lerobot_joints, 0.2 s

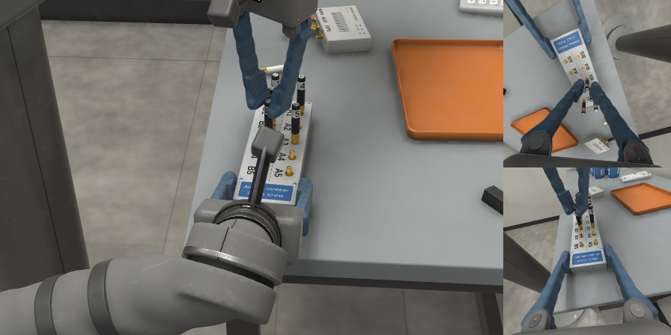R joints 20 23 -24 102 -121 109 -103, 404 -22 24, -28 86 -42, 95 31 0, 69. L joints 88 30 -92 127 -128 108 139, 366 64 84, 0 0 -100, -98 22 0, 13. Camera 694 -627 604, -35 69 -63, 90 45 -1
{"right_j1.pos": 19.7, "right_j2.pos": 23.4, "right_j3.pos": -24.0, "right_j4.pos": 101.9, "right_j5.pos": -121.2, "right_j6.pos": 108.7, "right_j7.pos": -103.0, "right_grip.pos": 56, "left_j1.pos": 87.6, "left_j2.pos": 30.2, "left_j3.pos": -91.6, "left_j4.pos": 126.6, "left_j5.pos": -127.8, "left_j6.pos": 107.8, "left_j7.pos": 139.4, "left_grip.pos": 10}

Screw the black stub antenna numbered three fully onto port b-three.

{"right_j1.pos": 19.7, "right_j2.pos": 23.4, "right_j3.pos": -24.0, "right_j4.pos": 101.9, "right_j5.pos": -121.2, "right_j6.pos": 108.7, "right_j7.pos": -103.1, "right_grip.pos": 48, "left_j1.pos": 87.6, "left_j2.pos": 30.3, "left_j3.pos": -91.6, "left_j4.pos": 126.6, "left_j5.pos": -127.8, "left_j6.pos": 107.8, "left_j7.pos": 139.4, "left_grip.pos": 0}
